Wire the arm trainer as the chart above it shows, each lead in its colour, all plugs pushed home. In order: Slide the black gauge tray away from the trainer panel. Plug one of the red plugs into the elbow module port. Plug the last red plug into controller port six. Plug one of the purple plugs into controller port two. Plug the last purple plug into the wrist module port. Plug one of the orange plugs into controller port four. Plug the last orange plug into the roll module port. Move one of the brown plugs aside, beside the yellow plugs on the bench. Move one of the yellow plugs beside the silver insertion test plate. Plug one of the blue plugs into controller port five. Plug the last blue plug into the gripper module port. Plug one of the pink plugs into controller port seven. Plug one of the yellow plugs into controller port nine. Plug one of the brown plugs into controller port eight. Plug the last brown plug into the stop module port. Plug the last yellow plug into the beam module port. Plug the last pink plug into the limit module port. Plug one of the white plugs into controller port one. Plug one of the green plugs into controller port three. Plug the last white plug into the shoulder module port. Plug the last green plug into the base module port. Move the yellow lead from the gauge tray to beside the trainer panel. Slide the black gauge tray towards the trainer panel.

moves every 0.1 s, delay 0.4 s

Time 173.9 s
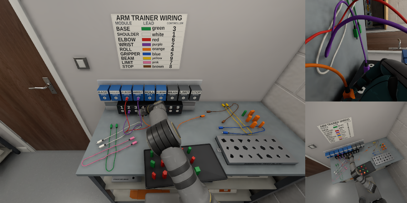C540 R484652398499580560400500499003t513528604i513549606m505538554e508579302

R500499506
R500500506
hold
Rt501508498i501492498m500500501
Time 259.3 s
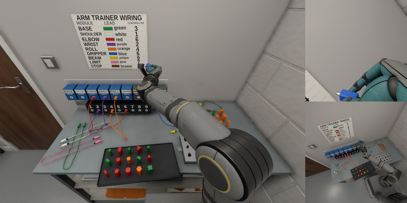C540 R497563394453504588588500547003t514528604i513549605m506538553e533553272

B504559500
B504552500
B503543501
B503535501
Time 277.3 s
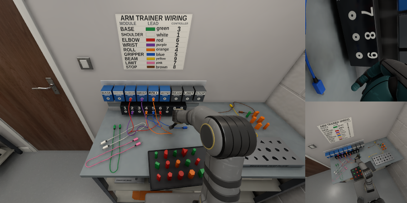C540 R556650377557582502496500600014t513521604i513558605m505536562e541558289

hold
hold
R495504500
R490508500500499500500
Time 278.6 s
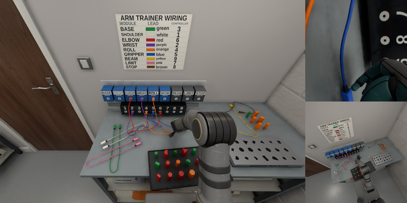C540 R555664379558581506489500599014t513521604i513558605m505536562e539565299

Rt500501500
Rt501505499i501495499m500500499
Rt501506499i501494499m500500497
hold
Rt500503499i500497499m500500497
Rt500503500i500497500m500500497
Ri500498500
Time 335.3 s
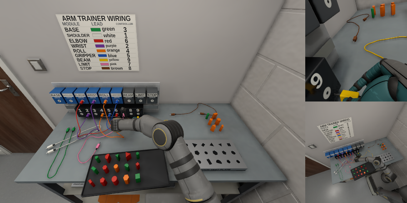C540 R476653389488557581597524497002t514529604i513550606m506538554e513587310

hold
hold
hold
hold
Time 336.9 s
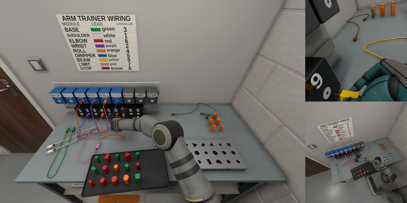C540 R476653389488557581597524497002t514529604i513550606m506538554e513587310

R499500507500502500500
R500500506
R500499506
R501500506
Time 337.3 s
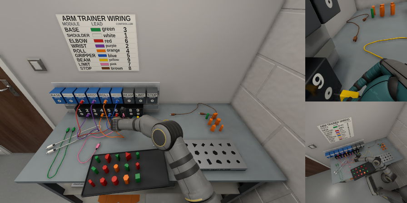C540 R476653391489557581597524496002t514529604i513550606m506538554e512589311

R501500506
R501500505
hold
hold
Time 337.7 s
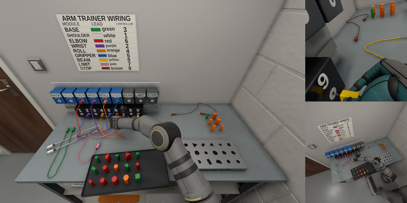C540 R476653393490557581597524495002t514529604i513550606m506538554e511591311

R501499501t501507498i502491497
Rt501508498i502489496m500500499
Rt501510498i502488496
Rt501511497i502487496
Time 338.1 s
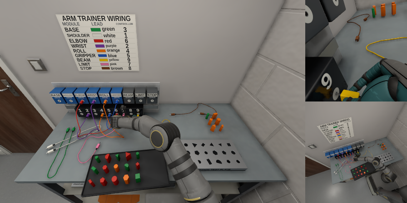C540 R476653394490557581597524495002t514529604i513550606m506538554e511592312

Rt501513496i502486495m500500499
hold
Rt502514495
hold
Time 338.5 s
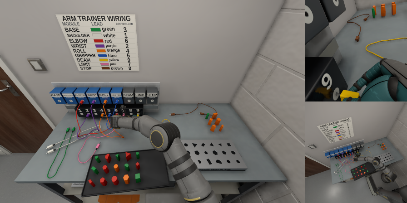C540 R476653394490557581597524495002t514528605i513549605m506538554e511591312

hold
hold
hold
Rt502516494i503483493
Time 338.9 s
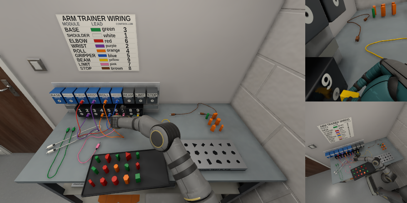C540 R476653394490557581597524495002t514529605i513549606m506538553e511591312

R502499503t503522491i505477489
R502499505t503523490i505476488
R501500507t503524490
R501500508i505476488
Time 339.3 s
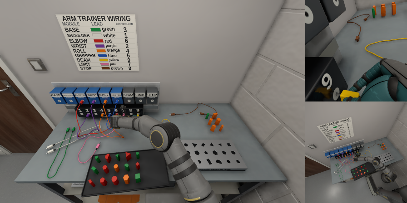C540 R476653394490557581597524495002t514529604i513549606m506538553e511591312

R500500509
R500500509
R500500510
R500501510
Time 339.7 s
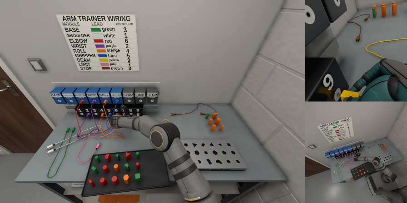C540 R476653395490557581597524495001t513529604i513549605m506538553e511592312

hold
R500502509
R500501510t504523490
hold
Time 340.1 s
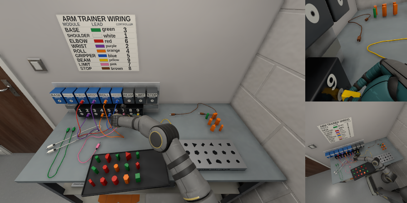C539 R475653397491558581597524494001t512530604i513549606m506538553e510594313

hold
hold
hold
hold
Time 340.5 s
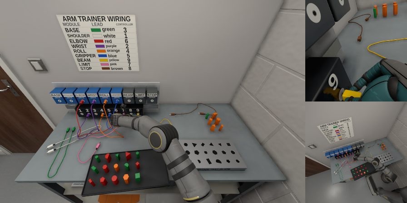C539 R475653397491558581597524494000t511531604i513550606m506538553e510594313

hold
hold
hold
hold
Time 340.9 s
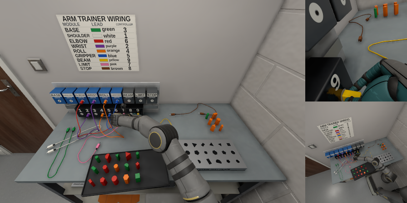C539 R475653398491557581597524494000t511531604i513550606m506538553e510595313

hold
R501500503
R501500500
R501500498
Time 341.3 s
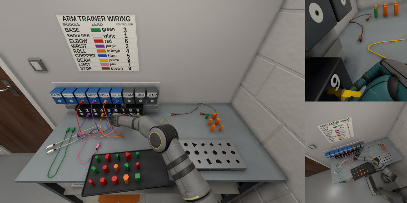C539 R475653398491557581597524494000t511531604i513550606m506538553e510595313

R501500498
R501500498
Rt502520491i504478490
R501499500t501513495i503485494
R501499501t500512496i502486495
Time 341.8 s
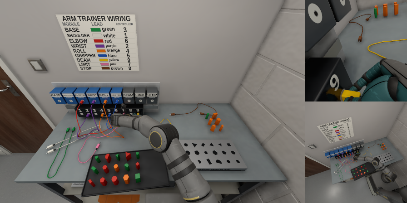C540 R476653397490557581597524495001t512531604i513550606m506538553e510593312

Rt500511497i501487496
hold
Rt501511496
hold
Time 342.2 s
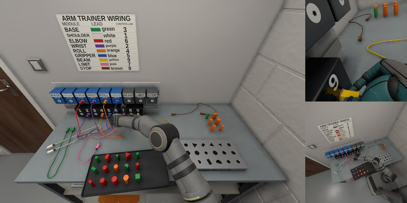C540 R476653396490557581597524495001t513530604i514550606m506538553e511593312

hold
Rt500506498i501493498
Rt500500501i500501500
Rt500499500
Rt500499500i500501500
Rt500498500i500502500
Rt500497500i499502500
Rt501492500i500507499m500499504
Rt501494500i500505499
Rm500498504
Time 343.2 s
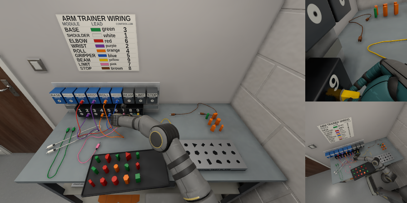C540 R476653396490557581597524495005t512528605i513553606m506538553e511593312

Ri500501500m499500505
Rm499500505
Rm500500503
Ri500499500m500500502
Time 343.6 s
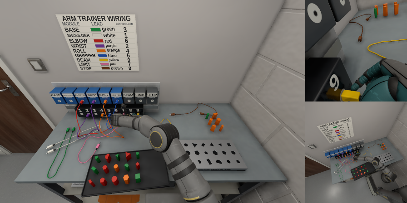C540 R476653397490557581597524495013t513521605i513558605m506536557e511593312

hold
Rm500501501
Rm500501501
R501498499
R501489494
R503478487499499501500
R510466473494493502500
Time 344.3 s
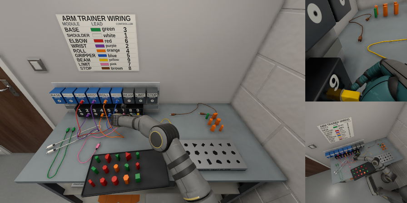C540 R476653397490557581597524495013t513521605i513558606m505536562e511593312

R520460462489486502500
R534459458483476501500
R546463463481468498500
R557471480485464490500
